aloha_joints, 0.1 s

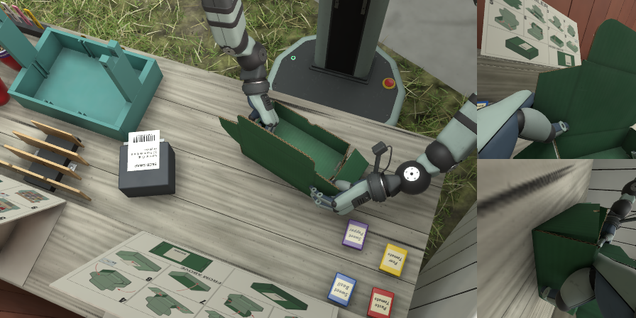R joints 114 -2 7 118 -25 53 -100, 498 -91 22, 67 -25 -69, 31 95 -4, 9, tips 14 24 103, 18 46 105, 4 46 105, -10 41 53. L joints 84 40 55 75 -23 -23 -21, 594 91 93, -14 -90 -42, -98 19 -8, 0, tips 13 -34 104, 19 -44 105, 6 -43 104, -8 -37 47. Torso joints 675. Base. Camera 920 149 1111, -30 -22 -93, -36 93 -10
[1.462, 0.707, 0.961, 1.311, -0.403, -0.395, -0.369, 0.00, 0.013, -0.034, 0.104, 0.019, -0.044, 0.105, 0.006, -0.043, 0.104, -0.008, -0.037, 0.047, 1.992, -0.029, 0.120, 2.064, -0.440, 0.918, -1.753, 0.12, 0.014, 0.024, 0.103, 0.018, 0.046, 0.105, 0.004, 0.046, 0.105, -0.010, 0.041, 0.053, 0.675, 0.000, 0.000, 0.000]

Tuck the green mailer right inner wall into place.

[1.458, 0.706, 0.958, 1.305, -0.400, -0.398, -0.369, 0.00, 0.012, -0.061, 0.090, 0.016, -0.027, 0.096, 0.004, -0.030, 0.096, -0.008, -0.037, 0.047, 1.958, -0.040, 0.104, 2.061, -0.487, 0.972, -1.805, 0.00, 0.014, 0.027, 0.103, 0.018, 0.042, 0.104, 0.003, 0.046, 0.105, -0.009, 0.039, 0.051, 0.675, 0.000, 0.000, 0.000]
